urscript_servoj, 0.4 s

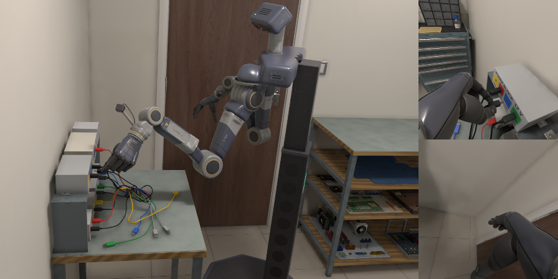R joints 27 5 -3 128 14 -98 -17, 390 -278 134, 0 0 -100, 100 0 0, 96, tips 15 -12 123, 21 106 124, 4 106 125, -13 107 122, -28 104 102. L joints 53 37 -10 91 -20 -82 82, 438 650 221, 59 28 -76, 43 -90 0, 1, tips 16 -35 125, 16 -57 126, 7 -45 63, -11 -43 56, -22 -42 51. Torso joints 661. Base. Camera -224 1760 834, 26 -90 -36, -95 -30 8
servoj([0.4686, 0.0904, -0.0596, 2.2360, 0.2515, -1.7139, -0.2921]) # right
rq_move(0) # right
set_thumb([0.015, -0.012, 0.123]) # right
set_index([0.021, 0.106, 0.124]) # right
set_middle([0.004, 0.106, 0.125]) # right
set_ring([-0.013, 0.107, 0.122]) # right
set_little([-0.028, 0.104, 0.102]) # right
servoj([0.9165, 0.6510, -0.1789, 1.5914, -0.3421, -1.4314, 1.4369]) # left
rq_move(252) # left
set_thumb([0.016, -0.035, 0.125]) # left
set_index([0.016, -0.057, 0.126]) # left
set_middle([0.007, -0.045, 0.063]) # left
set_ring([-0.011, -0.043, 0.056]) # left
set_little([-0.022, -0.042, 0.051]) # left
set_torso([0.661])
set_base([0.000, 0.000, 0.0000])

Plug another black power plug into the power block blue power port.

servoj([0.8806, 0.6772, -0.1890, 1.5448, -0.4071, -1.4487, 1.5106]) # left
rq_move(255) # left
set_thumb([0.016, -0.047, 0.122]) # left
set_index([0.018, -0.046, 0.122]) # left
set_ring([-0.010, -0.042, 0.056]) # left
set_little([-0.022, -0.042, 0.050]) # left
